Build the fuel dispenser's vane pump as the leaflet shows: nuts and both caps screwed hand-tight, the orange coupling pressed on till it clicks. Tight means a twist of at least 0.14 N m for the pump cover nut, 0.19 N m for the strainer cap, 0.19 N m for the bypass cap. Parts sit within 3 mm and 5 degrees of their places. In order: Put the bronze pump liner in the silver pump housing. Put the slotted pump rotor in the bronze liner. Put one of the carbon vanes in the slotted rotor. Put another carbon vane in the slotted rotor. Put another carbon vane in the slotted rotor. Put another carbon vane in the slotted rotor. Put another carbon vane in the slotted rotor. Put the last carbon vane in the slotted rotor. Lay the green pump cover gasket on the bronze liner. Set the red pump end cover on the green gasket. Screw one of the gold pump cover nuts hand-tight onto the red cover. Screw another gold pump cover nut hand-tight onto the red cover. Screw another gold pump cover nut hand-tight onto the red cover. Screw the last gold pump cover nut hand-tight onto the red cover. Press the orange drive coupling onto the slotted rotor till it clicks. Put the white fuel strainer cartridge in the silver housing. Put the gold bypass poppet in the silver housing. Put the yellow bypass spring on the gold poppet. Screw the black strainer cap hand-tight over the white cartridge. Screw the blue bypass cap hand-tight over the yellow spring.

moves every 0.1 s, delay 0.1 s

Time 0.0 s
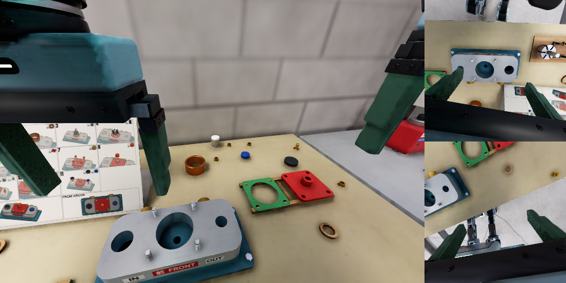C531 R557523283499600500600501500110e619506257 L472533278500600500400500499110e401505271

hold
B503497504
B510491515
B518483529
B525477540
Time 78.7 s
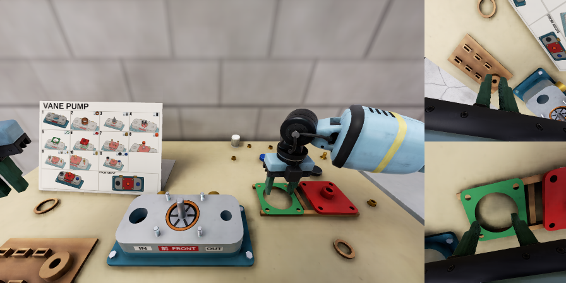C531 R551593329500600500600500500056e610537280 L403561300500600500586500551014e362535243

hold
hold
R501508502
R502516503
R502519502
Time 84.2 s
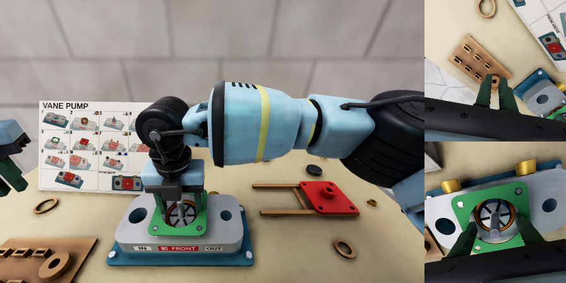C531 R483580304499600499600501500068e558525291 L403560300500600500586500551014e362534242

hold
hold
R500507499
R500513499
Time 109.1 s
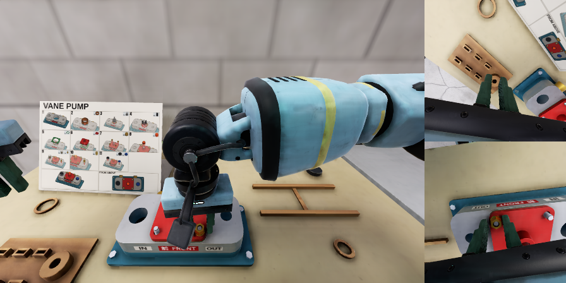C531 R494581293499600499402499479026e571516288 L403561300500600500586500551014e362534242

R500500500500448500500e500511504
R500500500500447500500
R500501500500447500500
R499500499500447500500
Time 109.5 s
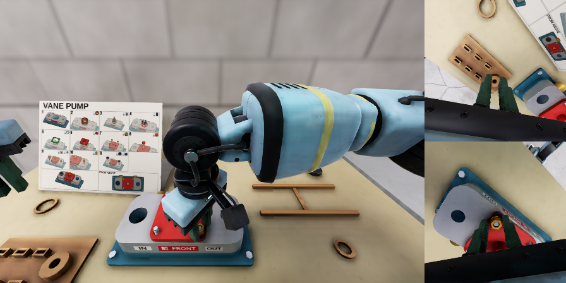C531 R495580293499600499447499415026e571522290 L403560300500600500586500551014e362534242

R499500499500447500500e500507502
R500500500500447500500
R500500500500447500500e501507502
R500500500500447500500e500503501
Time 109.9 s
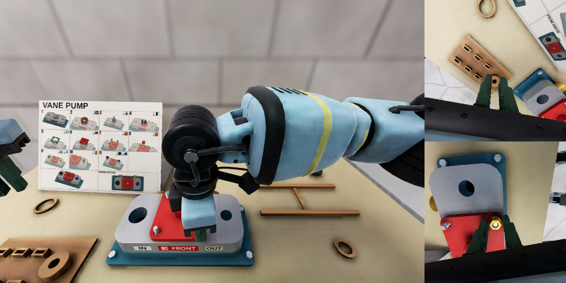C531 R494580293500600499524499403026e571526291 L403560300500600500586500551014e362534242

R500500500500448500500
R500501500500447500500
R500501500500447500500
R500500500500447500500
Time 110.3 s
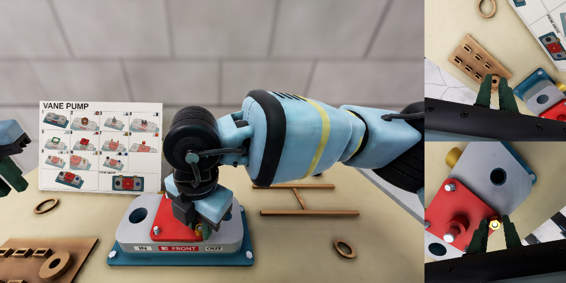C531 R494581293499600499587500451026e572529292 L403561300500600500586500551014e362534242

R500499500500448500500e500505501
R499500499500448500500
R500500500500447500500
R500500500500447500500
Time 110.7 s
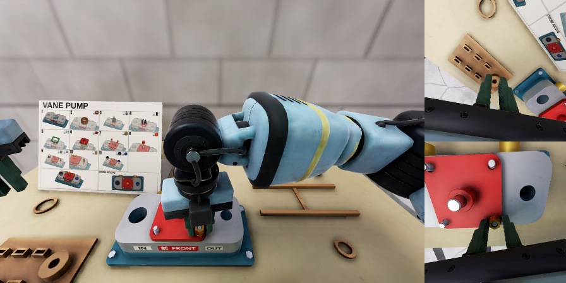C531 R494580293499600499596501528026e571533293 L403560300500600500586500551014e362534242

R500500500500450500500
R500500500500468500500
R500500500500488500500
hold
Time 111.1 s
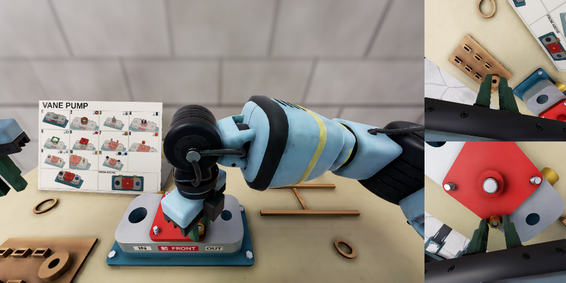C531 R494580293499600499557502582026e571536293 L403560300500600500586500551014e362534242

R500500500501500500474
hold
R500500500500501500500
hold
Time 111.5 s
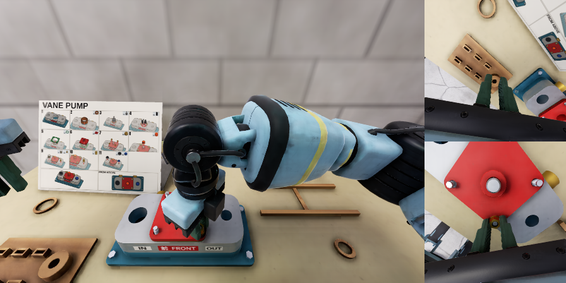C531 R494580293499600500555501584017e571536293 L403560300500600500586500551014e362534242

R500500500500503500500
R500500500500520500500e500494500
R500500500500540500500
R500500500500551500500
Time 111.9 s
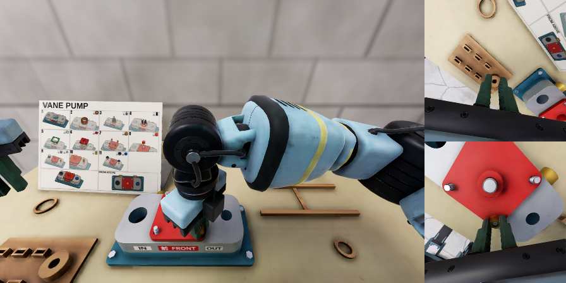C531 R494580293499600500566501575016e571536293 L403560300500600500586500551014e362534242

R500500500499553500500e501490498
R500500501499553500500
R501500501500552500500
R501500501500552500500
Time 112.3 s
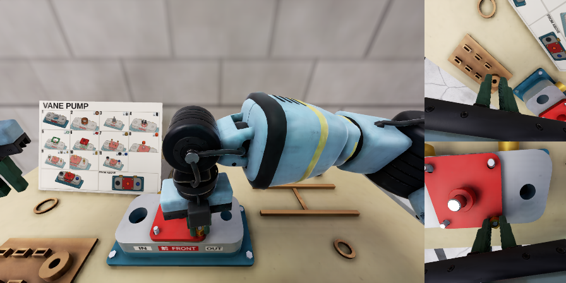C531 R494580293499600499600501506016e571532293 L403560300500600500586500551014e362534242

R501500501500553500500
R501500501500553500500e500488497
R501500501500553500500
R502500501500553500500
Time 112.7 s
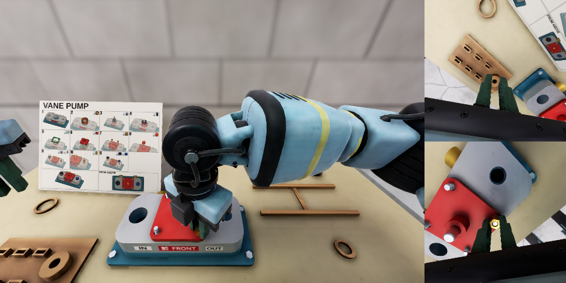C531 R494580293499600499574500433016e571528292 L403560300500600500586500551014e362534242

R502500501500553500500
R502500501500553500500e500487496
R502500501500553499500
R502500501500552499500
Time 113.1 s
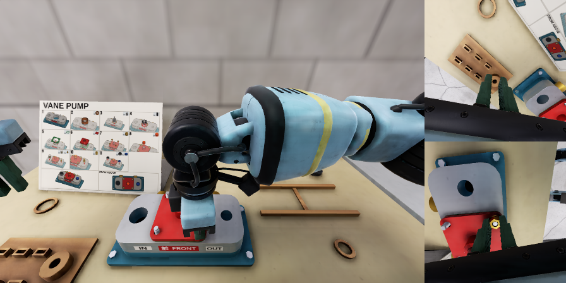C531 R494580293499600499502499400016e572524290 L403560300500600500586500551014e362534242

R502500500500553500500
R502500500500553499500e499484494
R502500500500553499500
R502500500500553500500
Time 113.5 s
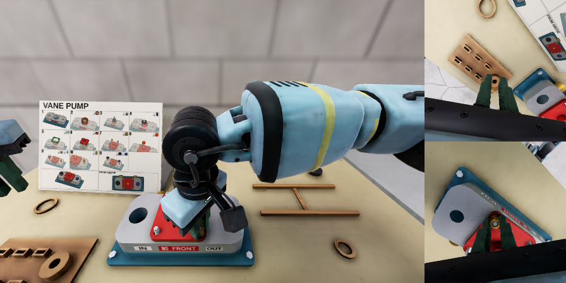C531 R494580293499600499430499429016e571518288 L403560300500600500586500551014e362534242

R502500500500553500500
R502500500500553499500
R502500500499553499500e496483492
R502499501499552500500
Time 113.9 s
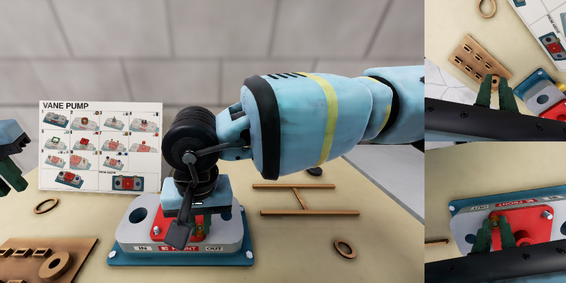C531 R494580293499600500400499502016e570513286 L403560300500600500586500551014e362534242

R502499501500553500500
R502499501500553499500
R502499501500551499500
R502499501500533499500
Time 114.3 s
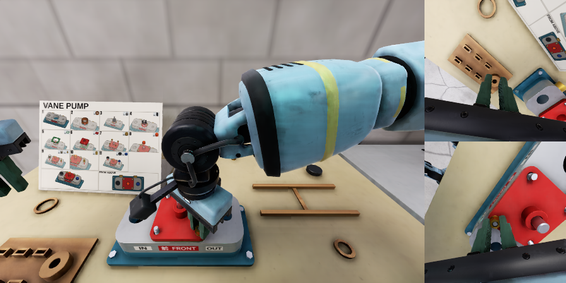C531 R494581293499600499432500573016e568506283 L403560300500600500586500551014e362534242

R502499501500512499500
hold
hold
R502499501500500499510
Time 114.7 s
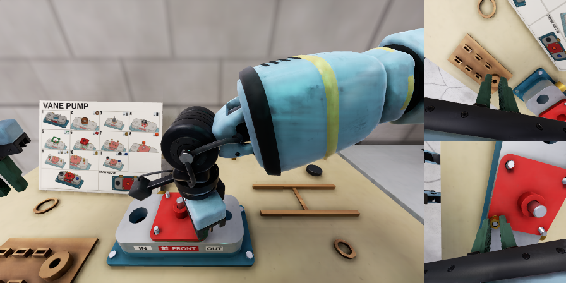C531 R494581293499600499456500590016e567503281 L403560300500600500586500551014e362534242

hold
hold
R500500500500499500500
R499500499500489500500e503508505
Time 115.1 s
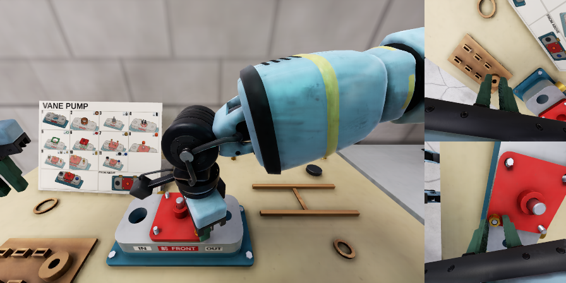C531 R494580293499600499456501590026e567503281 L403560300500600500586500551014e362534242

R500501499500468500500e507519511
R500501500500453500500
R500500501500448500500
R499499500500447500500
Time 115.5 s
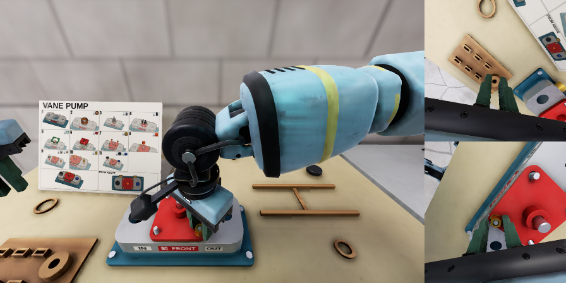C531 R494580293499600499417500556026e569509284 L403560300500600500586500551014e362534242

R499500500500447500500
R500500500500447500500
R500500500500448500500
R500501500500447500500e502510504
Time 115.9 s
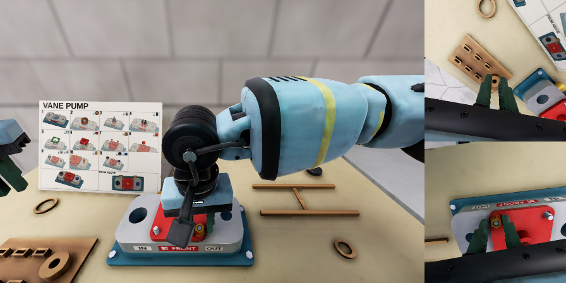C531 R495580293500600499402499479026e571516288 L403560300500600500586500551014e362534242

R500501500500447500500
R500500499500447500500
R499500499500447500500
R499500500500448500500
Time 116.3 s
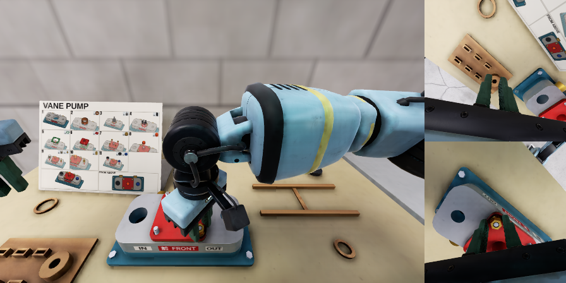C531 R495580293500600499447499415026e571522290 L403560300500600500586500551014e362534242

R500500500500448500500
R500500500500447500500e501507502
R500500500500447500500
R500500500500448500500e501504501
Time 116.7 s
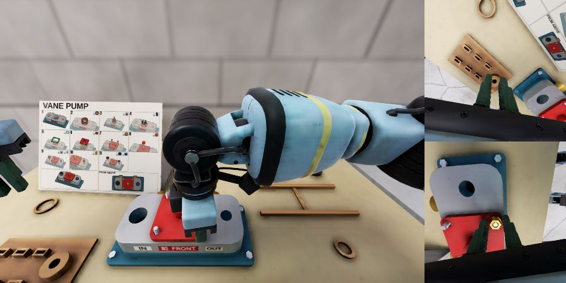C531 R494580293499600500524500403026e571526291 L403560300500600500586500551014e362534242

R500500500500447500500
R500500500500447500500
R500501500500447500500e499508502
R500500500500447500500
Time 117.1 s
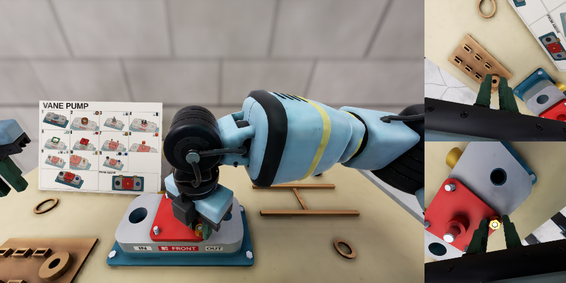C531 R495580293499600499587501451026e572530292 L403560300500600500586500551014e362534242

R500499499500448500500
R499500499500447499500
R499501500500447499500e499505501
R500500500500447500500
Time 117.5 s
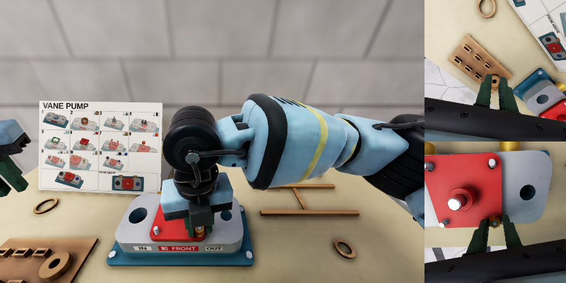C531 R494580293500600499596501529026e571533293 L403560300500600500586500551014e362534242

R500499500500448500500
R500500500500458500500
R500501500500478500500
hold
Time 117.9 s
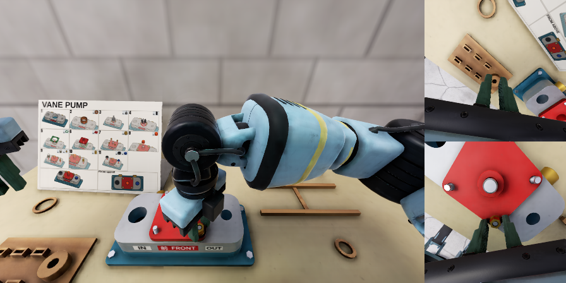C531 R494580293499600499557501582026e571535293 L403559299500600500586500551014e362534242

hold
R500500500500501500474
hold
R500500500500500500500
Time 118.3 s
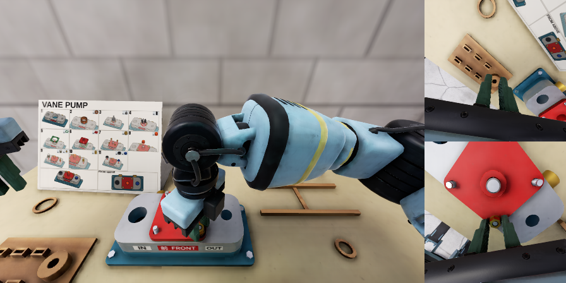C531 R494580293499600499555501583017e571536293 L403559299500600500586500551014e362534242

hold
R500500500500510500500
R500500500500531500500
R500500500500547500500e501492499
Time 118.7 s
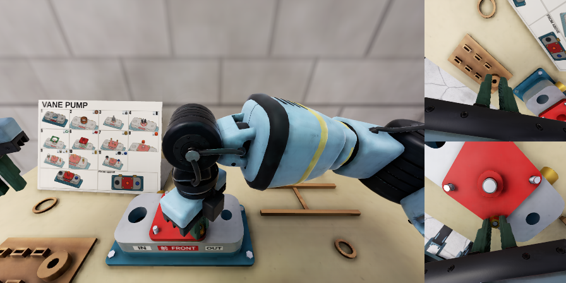C531 R494580293499600499565501576016e571535293 L403559299500600500586500551014e362534242

R500500500500553500500
R500500501500553500500
R501500501500552500500e501491498
R501500501500553500500
